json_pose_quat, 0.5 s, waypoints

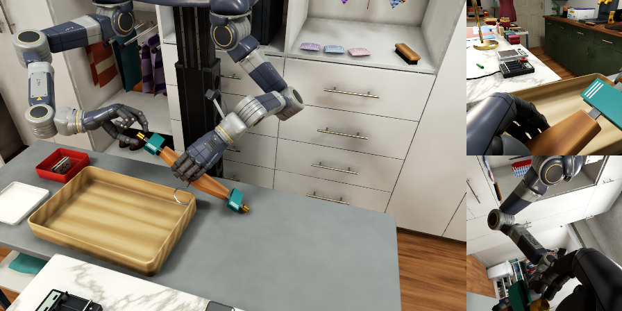R 482 80 218, -3 82 -57, -72 38 58, 26, tips 15 26 124, 24 67 125, 6 67 125, -10 40 66, -21 39 59. L 484 200 143, 2 -63 -77, -98 15 -14, 40, tips 16 -19 124, 21 -73 126, 4 -74 125, -12 -73 122, -28 -70 110. Base. Camera 1142 561 743, -75 -24 -61, -31 95 0
{"right": {"position": [0.482, 0.080, 0.218], "rotation": [0.169, -0.351, 0.814, 0.431], "gripper": 0.026, "thumb": [0.015, 0.026, 0.124], "index": [0.024, 0.067, 0.125], "middle": [0.006, 0.067, 0.125], "ring": [-0.010, 0.040, 0.066], "little": [-0.021, 0.039, 0.059]}, "left": {"position": [0.484, 0.200, 0.143], "rotation": [0.206, 0.597, -0.728, 0.267], "gripper": 0.040, "thumb": [0.016, -0.019, 0.124], "index": [0.021, -0.073, 0.126], "middle": [0.004, -0.074, 0.125], "ring": [-0.012, -0.073, 0.122], "little": [-0.028, -0.070, 0.110]}, "base": [0.000, 0.000, 0.000]}

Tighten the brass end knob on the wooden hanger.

{"right": {"position": [0.481, 0.081, 0.219], "rotation": [0.339, -0.677, 0.574, 0.311], "thumb": [0.016, 0.027, 0.124], "middle": [0.006, 0.068, 0.125], "ring": [-0.010, 0.040, 0.065]}, "left": {"position": [0.483, 0.200, 0.144], "rotation": [0.205, 0.597, -0.729, 0.264], "gripper": 0.025, "thumb": [0.018, -0.058, 0.110], "index": [0.020, -0.053, 0.120], "middle": [0.004, -0.062, 0.122], "ring": [-0.012, -0.067, 0.121], "little": [-0.028, -0.068, 0.109]}, "base": [-0.001, 0.001, 0.000]}
